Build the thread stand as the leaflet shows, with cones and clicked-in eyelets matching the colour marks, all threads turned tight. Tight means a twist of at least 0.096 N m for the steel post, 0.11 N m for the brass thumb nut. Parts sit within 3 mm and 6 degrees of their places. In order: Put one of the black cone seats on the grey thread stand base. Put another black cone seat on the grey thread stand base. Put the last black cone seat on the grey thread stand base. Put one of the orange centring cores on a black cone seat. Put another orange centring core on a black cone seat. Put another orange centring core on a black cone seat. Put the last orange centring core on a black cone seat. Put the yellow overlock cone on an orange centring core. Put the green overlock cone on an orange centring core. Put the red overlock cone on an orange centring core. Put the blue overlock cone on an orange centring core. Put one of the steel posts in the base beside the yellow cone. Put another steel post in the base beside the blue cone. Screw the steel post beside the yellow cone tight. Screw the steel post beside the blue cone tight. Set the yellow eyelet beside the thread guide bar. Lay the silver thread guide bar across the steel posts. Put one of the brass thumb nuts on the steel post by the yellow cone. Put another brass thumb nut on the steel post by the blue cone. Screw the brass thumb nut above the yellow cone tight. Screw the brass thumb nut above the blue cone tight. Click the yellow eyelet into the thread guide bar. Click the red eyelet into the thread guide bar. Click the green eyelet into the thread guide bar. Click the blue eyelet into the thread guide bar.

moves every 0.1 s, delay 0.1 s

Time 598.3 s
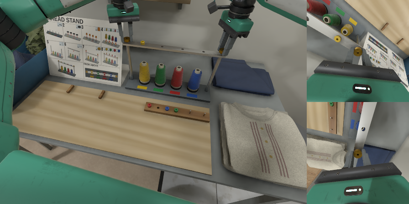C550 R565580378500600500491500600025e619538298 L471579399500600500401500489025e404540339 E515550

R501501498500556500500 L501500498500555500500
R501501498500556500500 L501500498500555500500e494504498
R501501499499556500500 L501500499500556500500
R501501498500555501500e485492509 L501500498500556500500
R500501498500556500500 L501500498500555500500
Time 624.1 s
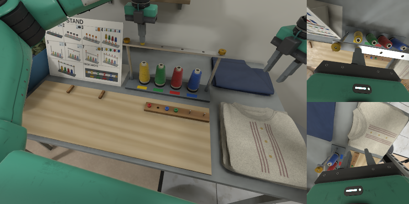C550 R592577340500600500530500405042e649530261 L487578395500600500598500479000e415540343 E515550

L501513499
L500515499
hold
hold
hold
hold
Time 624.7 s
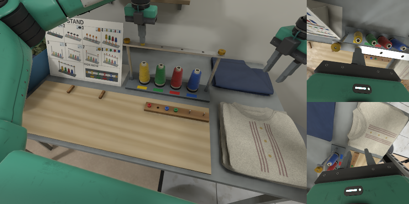C550 R592577340501600500530500405042e649530262 L487578396500600501598500479000e415540344 E515550

L500509499
L501502498
L501492495
L502482490
L504484480
L506496471
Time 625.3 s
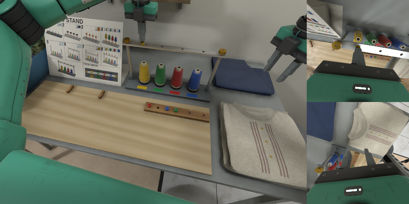C550 R592576340501600500530500405042e649530260 L488573393500600500598500479000e415538342 E515550

L506514467
L506529466500500500512
L506537467
L507540468500500500517e481518496
L507541468e483517496
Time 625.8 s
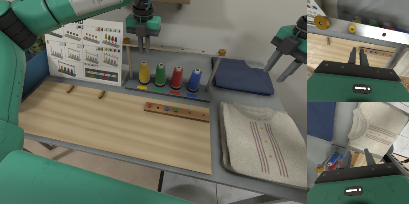C550 R592576340501600500530500405042e649530261 L490584377499600500598501479012e409543341 E515550

L506541468500500500503
L506540469
L506540470
L505538472
L504534475
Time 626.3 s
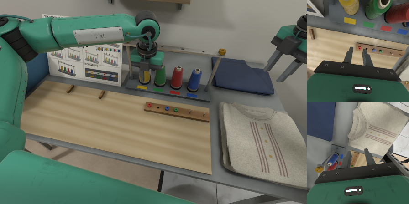C550 R592576340500600500530500405042e649530261 L494608359499600501598501479030e406554342 E515550

L504529481
L503525487
L502518493
L501511496e489505496
L501506498e490501496
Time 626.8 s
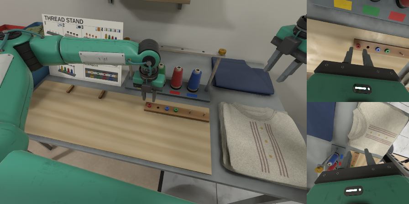C550 R592576340501600500530500405042e649530261 L495621352499600501598501479030e406559342 E515550

L501502499
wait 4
L501501499
hold
hold
hold
L501505499
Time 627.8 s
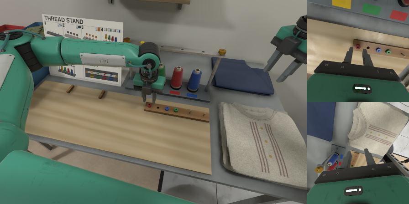C550 R592577340501600500530500405042e649530261 L495622352500600500598501479030e406559342 E515550

L501511499
L501515499
L501517499
L501514499
L501510499
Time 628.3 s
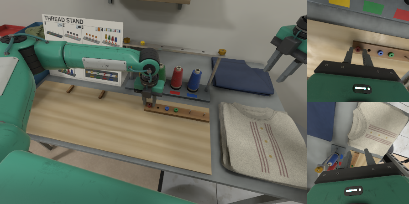C550 R592577340501600500530500405042e649530261 L495629352499600500598501479030e407563342 E515550

hold
L501501499
L501500499500500500470
hold
hold
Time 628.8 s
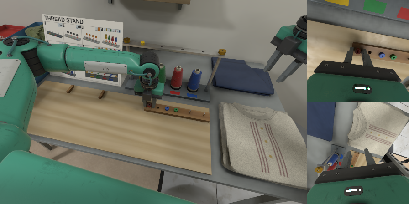C550 R592577340501600500530500405042e649530261 L495631352499600500598501479017e407563342 E515550

hold
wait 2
L501494499
L501485499
L503473501
L506463505
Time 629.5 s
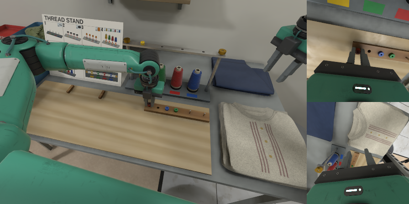C550 R592577340501600500530500405042e649530261 L495626352500600500598501479017e407560342 E515550

L514457512
L521457519e511479503
L524457523
L525458524
L524458524
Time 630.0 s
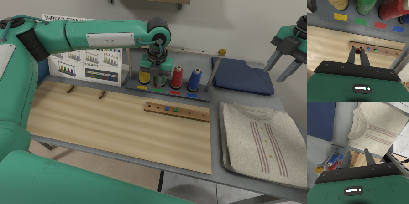C550 R592577340501600500530500405042e649530261 L504602361499600500598501479017e418549345 E515550

L525458524
L525458524
L526459524
L526465525
L526473525
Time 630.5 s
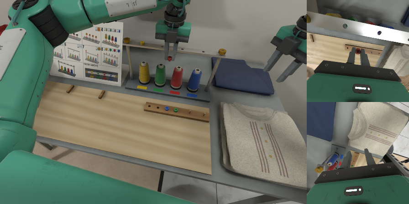C550 R592576340501600500530500405042e649530261 L517579375499600500598500479017e436538346 E515550

L524485523
L520496520
L514503514
L509506508
L504505503
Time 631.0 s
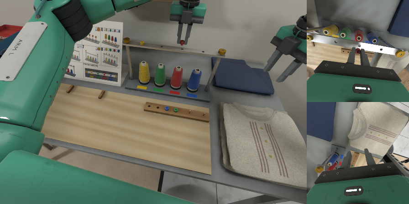C550 R592576340501600500530500405042e648530261 L527574386499600500598501479017e449537346 E515550

L502503500
hold
L501501498
hold
hold
hold
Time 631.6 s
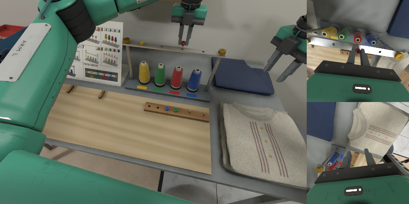C550 R592576340501600500530500405042e649530261 L528575387500600500598500479017e450537346 E515550

L501502498
L501504497
L501505498
L500505499
L501505499
L501505499
